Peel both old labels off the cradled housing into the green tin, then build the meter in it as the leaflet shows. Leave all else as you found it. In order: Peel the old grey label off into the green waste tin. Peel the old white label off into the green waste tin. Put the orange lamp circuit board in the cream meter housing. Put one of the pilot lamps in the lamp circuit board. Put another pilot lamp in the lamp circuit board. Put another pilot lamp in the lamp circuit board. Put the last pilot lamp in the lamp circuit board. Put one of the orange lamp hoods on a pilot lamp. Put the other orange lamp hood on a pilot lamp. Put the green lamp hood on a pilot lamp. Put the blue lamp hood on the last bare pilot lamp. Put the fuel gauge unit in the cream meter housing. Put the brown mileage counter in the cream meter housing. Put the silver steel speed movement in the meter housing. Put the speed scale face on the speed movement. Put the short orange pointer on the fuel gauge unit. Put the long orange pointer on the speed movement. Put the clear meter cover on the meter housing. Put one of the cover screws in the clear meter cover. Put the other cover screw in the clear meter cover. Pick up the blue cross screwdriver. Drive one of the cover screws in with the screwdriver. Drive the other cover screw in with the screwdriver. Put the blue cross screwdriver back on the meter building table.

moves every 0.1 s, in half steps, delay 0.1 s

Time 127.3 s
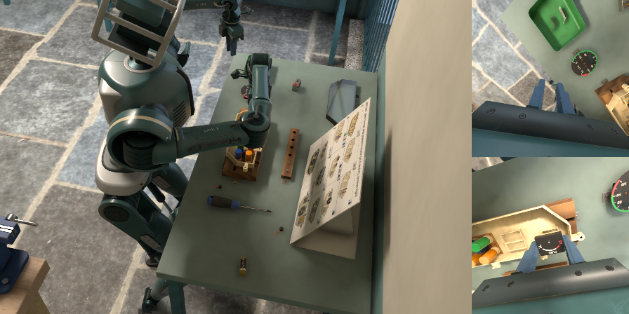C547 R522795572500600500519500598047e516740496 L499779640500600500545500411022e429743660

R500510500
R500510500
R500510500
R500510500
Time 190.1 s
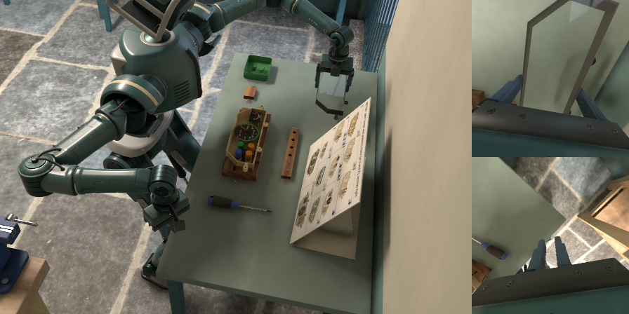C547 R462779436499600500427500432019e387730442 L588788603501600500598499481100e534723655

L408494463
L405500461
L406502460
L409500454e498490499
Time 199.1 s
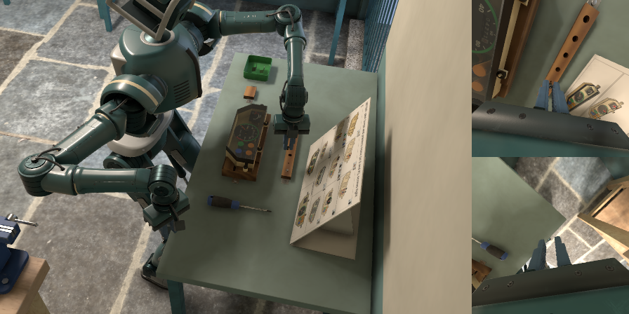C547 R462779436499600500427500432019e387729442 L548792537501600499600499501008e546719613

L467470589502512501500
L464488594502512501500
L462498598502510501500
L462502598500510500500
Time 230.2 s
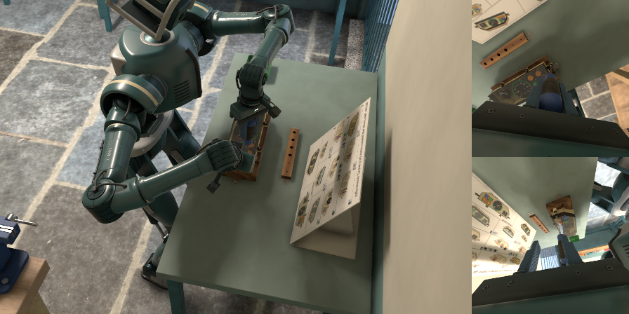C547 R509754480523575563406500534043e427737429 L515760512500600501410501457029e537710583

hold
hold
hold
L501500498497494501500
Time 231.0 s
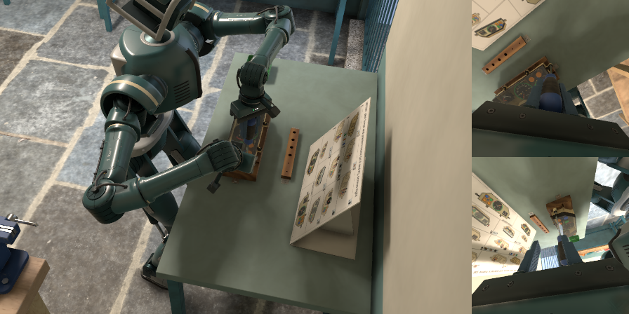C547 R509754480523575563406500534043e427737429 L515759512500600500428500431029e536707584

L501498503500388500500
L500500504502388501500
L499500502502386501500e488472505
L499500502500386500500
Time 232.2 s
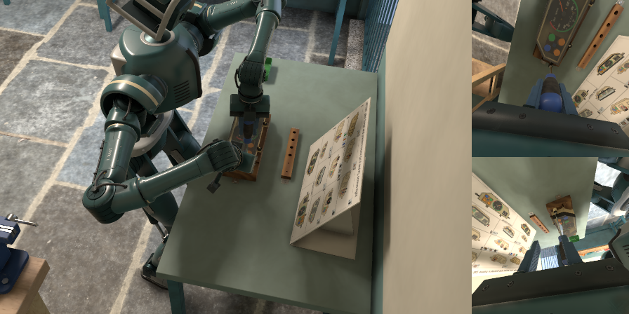C547 R509754480522575563406500534043e427737429 L514759512500600500598500521029e525688585

L499498497500386500500
L498500499500388500500
L499500497500388500500
L501500498502386501500e457468488
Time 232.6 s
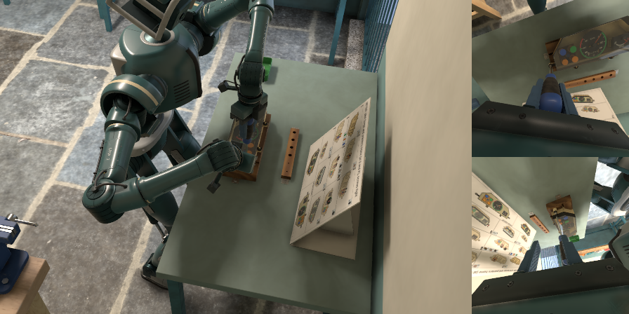C547 R509754480522575563406500534043e427737429 L514759512500600499556500583029e520683584

L501500498502386501500
L501500498501388498500
L501500498501396498500
L501500498500434500500e482494495
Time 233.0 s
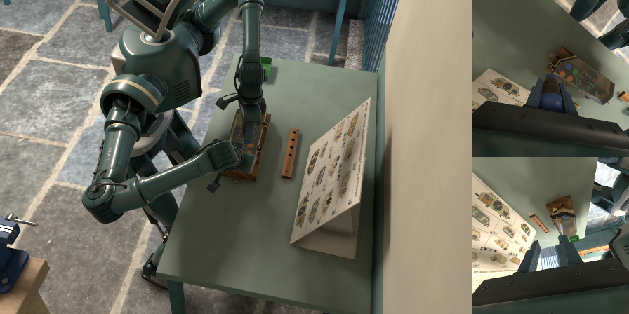C547 R509754480522575563406500534043e427737429 L514759511501600500465500594029e508676580

hold
hold
L500498500500500500500
hold
hold
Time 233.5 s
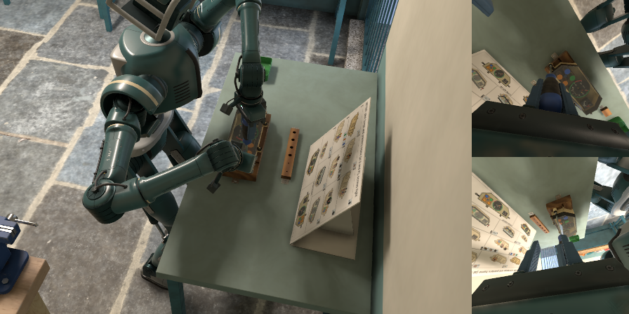C547 R509754480523575563406500534043e427737429 L514759511500600500456500590029e508676581

L500504500
L500508500
L500510500
L500512500500508500500
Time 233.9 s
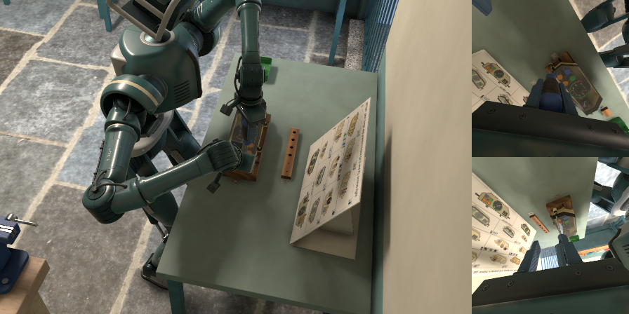C547 R509754480523575563406500534043e427737429 L515760511500600500456500590029e508676580

L500510500500548500500
L500510500500592500500
L500510500499612502500
L499510502499616502500
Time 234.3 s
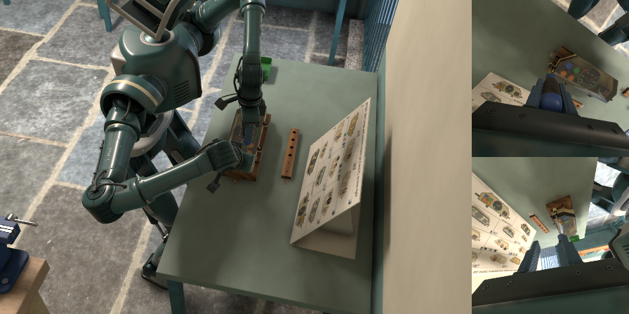C547 R509754480523575563406500534043e427737429 L514760511501600500501500600029e512679581

L499510502500616500500
L499510502500616500500e537532507
L502510501499616502500e535532508
L502510501499616502500
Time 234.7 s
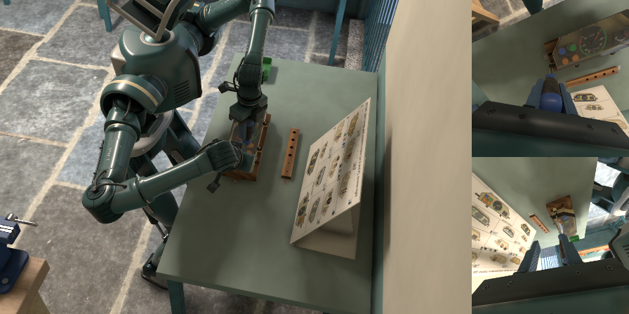C547 R509754480523575563406500534043e427737429 L514760512500600500584499555029e523687583

L502510501497616501500
L502508501497616501500
L502508501497616501500
L503508499497616501500e524532502
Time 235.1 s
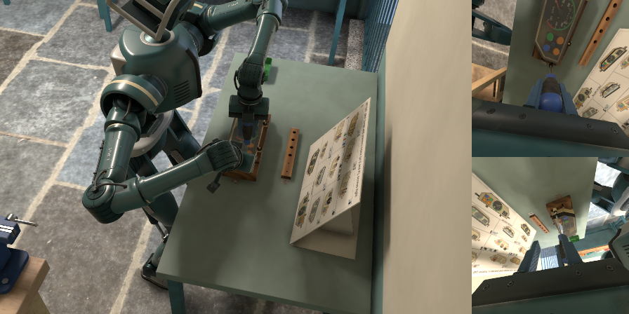C547 R509754480523575563406500534043e427737429 L514760512500600500596500471029e529695585

L503508499497616501500e520530502
L503508499497616501500e519532499
L501508498497618501500
L502508496497618501500
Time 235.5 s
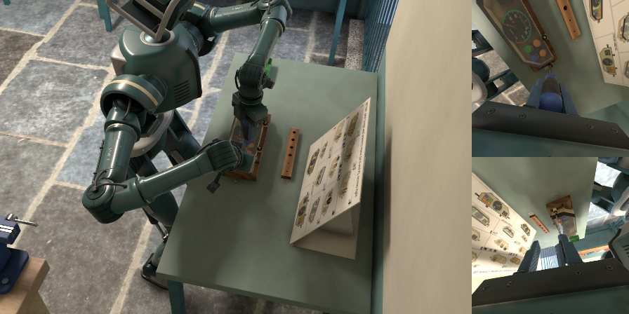C547 R509754480523575563406500534043e427737429 L515761512500600501539500408029e533700584

L502508496497616501500
L502508496497616501500
L502508496497616501500e512526500
L502508496497616501500e510524499
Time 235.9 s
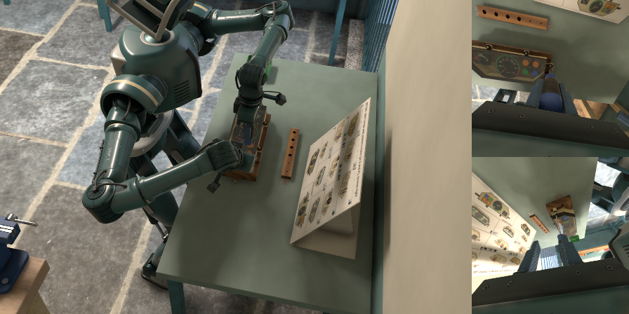C547 R509754480523575563406500534043e427737429 L515761512500600501454501411029e536707584

L502508496497616501500e508524498
L500508496497608501500
L499508497497568501500
hold
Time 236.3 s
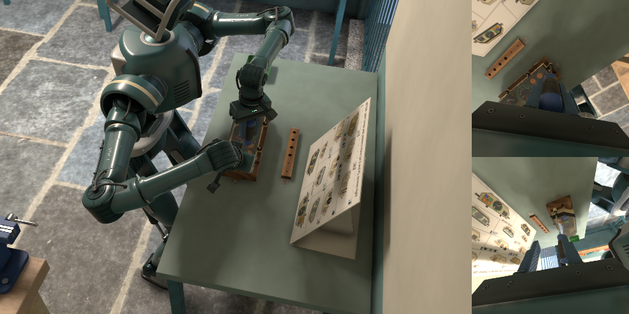C547 R509754480523575563406500534043e427737429 L515761512500600501408500461029e536710583

hold
hold
L501498498500496500500
L501490498500482500500
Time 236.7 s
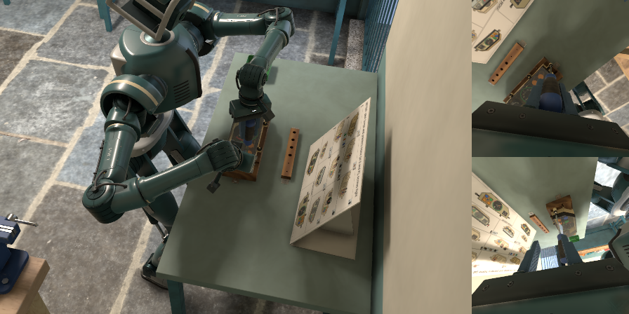C547 R509754480523575563406500534043e427737429 L515761512500600501406500465029e537711583

L500488500499444502500
L499494502499406502500
L501500503500390500500
L501500503500388500500
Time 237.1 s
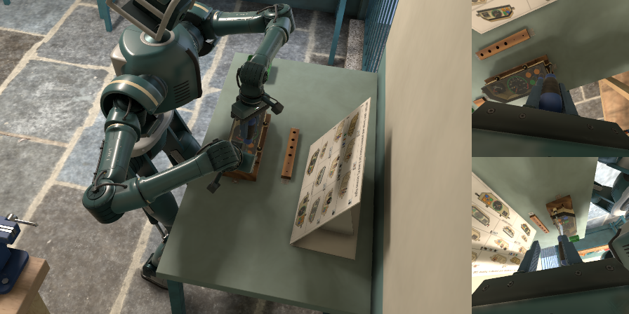C547 R509754480523575563406500534043e427737429 L515759512500600500445500417029e536707584

L500500500500388500500e489470503
L499500502502386501500
L497498501502388501500
L499500502500388500500
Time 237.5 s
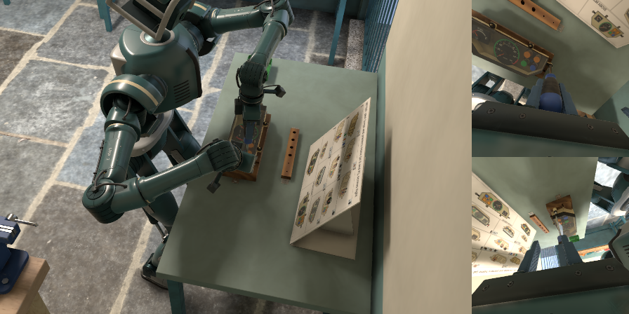C547 R509754480523575563406500534043e427737429 L515759512500600500517500401029e534702585

L500500500500386500500e482468504
L499500502500386500500
L497500501500386500500
L498500499502386501500
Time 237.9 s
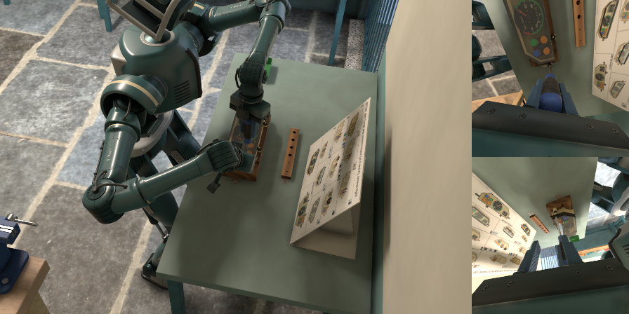C547 R509754480523575563406500534043e427737429 L515759512500600500591500458029e530694585

L498500499502386501500e474466497
L498500499500388500500
L498498499500388500500
L498500499500386500500
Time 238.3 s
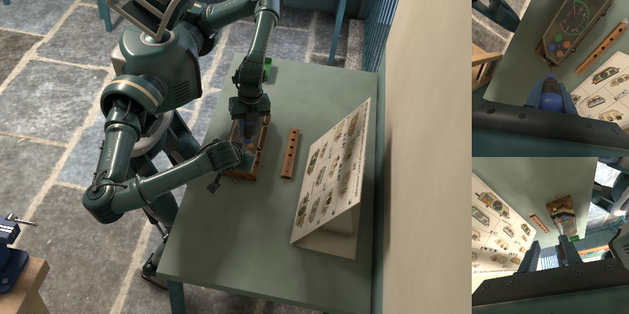C547 R509754480523575563406500534043e427737429 L514759512500600500590500543029e524687585

L499500497500388500500e465466492
L498500499500388500500
L500500500502386501500
L501500498502386501500
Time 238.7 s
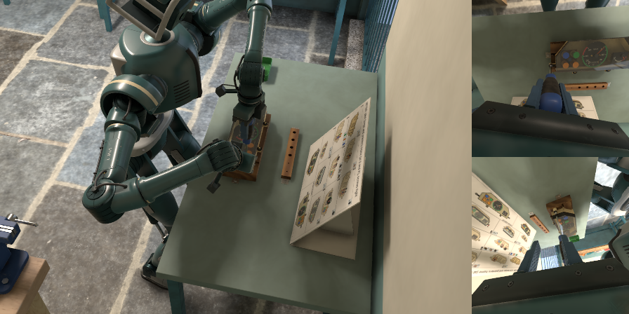C547 R509754480523575563406500534043e427737429 L514759512500600500526500597029e516681583

L503500499501388498500
L501500498501396498500e453474486
L500500500500434500500
hold
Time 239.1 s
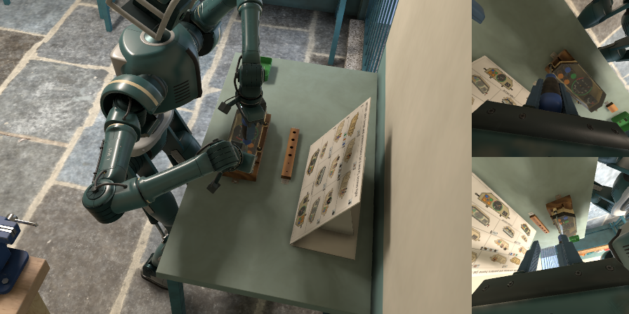C547 R509754480523575563406500534043e427737429 L514759511501600500457500590029e508676580

hold
L500498500500500500500
hold
L500500500
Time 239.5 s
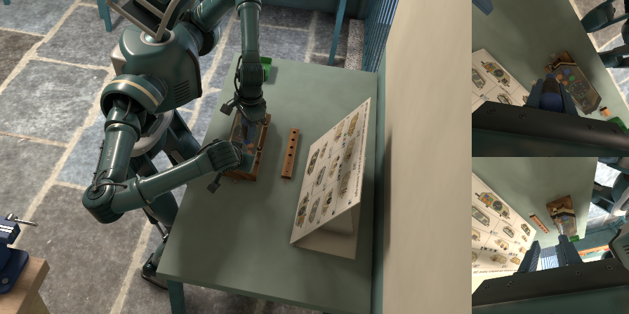C547 R509754480523575563406500534043e427737429 L514759512501600500455500589029e508676581

L501504498
L501508498
L500510500
L500512500500508500500
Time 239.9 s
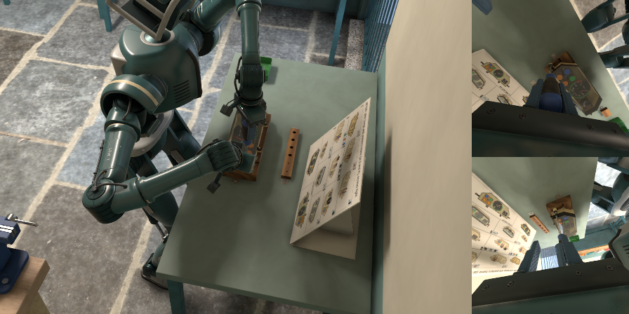C547 R509754480523575563406500534043e427737429 L515760511501600500456500590029e508676580

L500512500500548500500
L499510502500592500500
L499510502499612502500
L499510502499616502500
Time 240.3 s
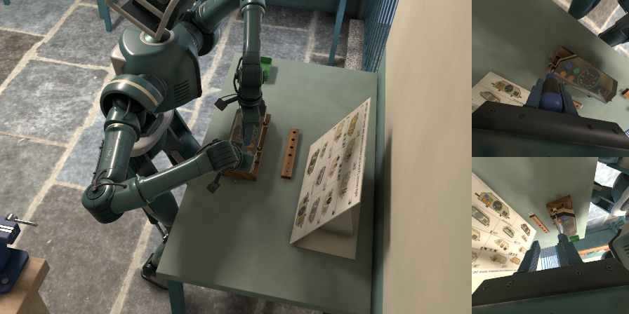C547 R509754480523575563406500534043e427737429 L514760511501600500511500599029e515680582

L499510502500616500500e539532508
L499510502500618500500e536532509
L502510501499618502500e539536508
L504508502499616502500e537536507
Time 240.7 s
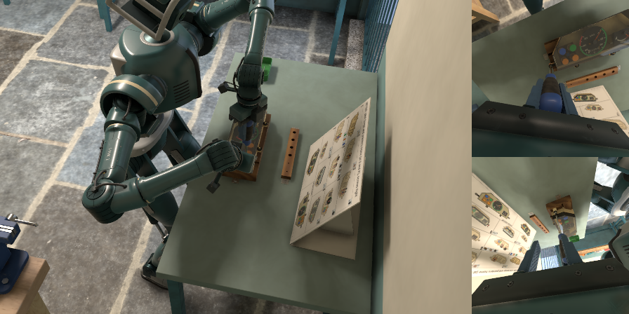C547 R509754480523575563406500534043e427737429 L514761512501600500584499555029e523687583

L502508501499616502500e533536507
L502508501498616499500e529536505
L502508501498618499500e528536504
L504508500497616501500e526536503
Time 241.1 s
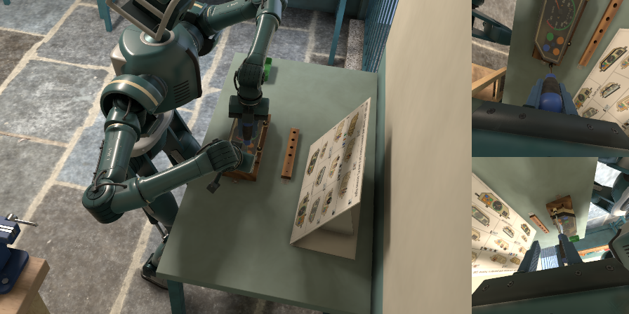C547 R509754480523575563406500534043e427737429 L514761512500600500596500470029e529694584

L503508499497616501500e524536502
L503508499497616501500e521534500
L504508497498616499500
L504508497497616501500
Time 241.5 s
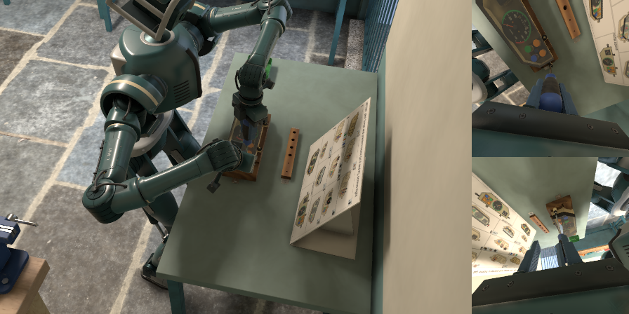C547 R509754480523575563406500534043e427737429 L515761512500600501549501413029e532699585

L504508497497616501500
L502508496497616501500
L502508496498616499500e509524496
L500508496497618501500e508522498
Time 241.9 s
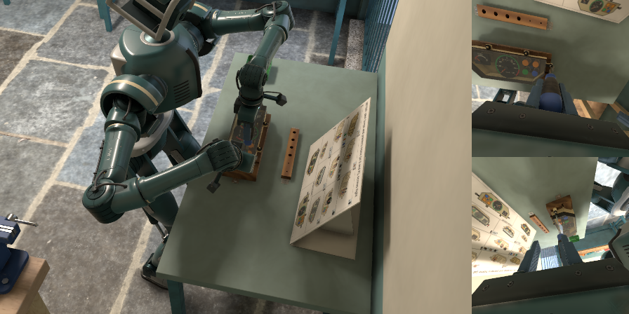C547 R509754480523575563406500534043e427737429 L515761512500600501454501411029e535707583

L500508496497618501500
L499506497497608501500
L499506497497568501500
hold
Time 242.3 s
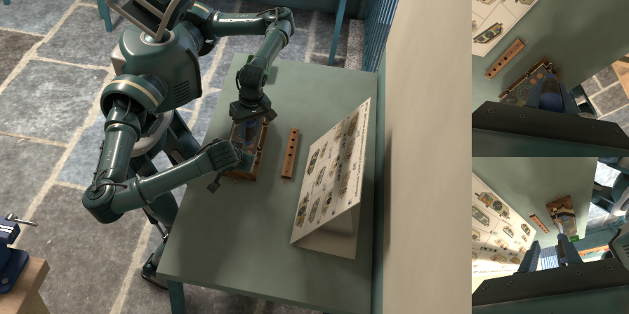C547 R509754480523575563406500534043e427737429 L515761512500600501407501464029e537711583

hold
hold
L501498498497496501500
L501492498497482501500
L500490500497444501500
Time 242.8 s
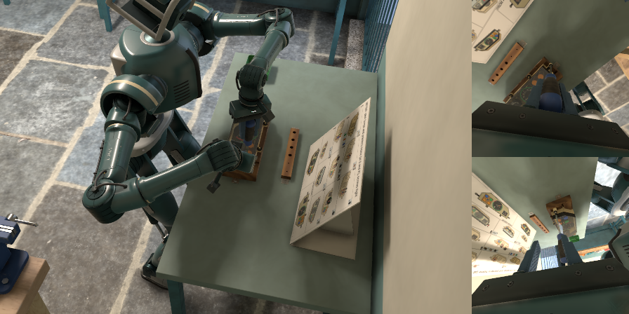C547 R509754480523575563406500534043e427737429 L515761512500600501407500462029e537710583

L500494500500406500500
L501500503502390501500e491472504
L499500502502388501500
L499498502500388500500
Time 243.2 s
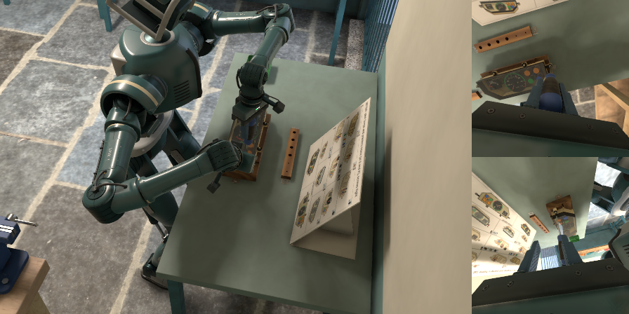C547 R509754480523575563406500534043e427737429 L515760512500600500445500417029e536707584

L499500502500388500500
L501500503502386501500
L499500502502386501500e485468503
L497500501500386500500
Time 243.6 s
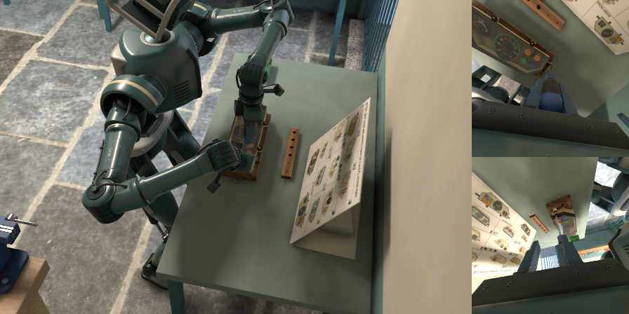C547 R509754480523575563406500534043e427737429 L515760512499600500537501407029e533700585

L497500501500386500500
L499500502500386500500
L500500500500388500500e476466498
L498500499502388501500
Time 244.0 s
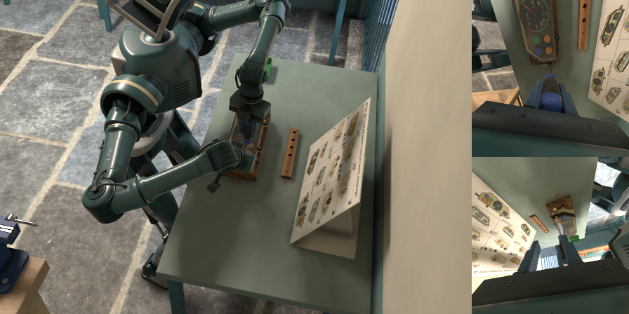C547 R509754480522575563406500534043e427737429 L515760512500600499595500469029e528693585

L496500498502388501500
L498500499500386500500
L498498499500386500500e466464495
L498500499500386500500
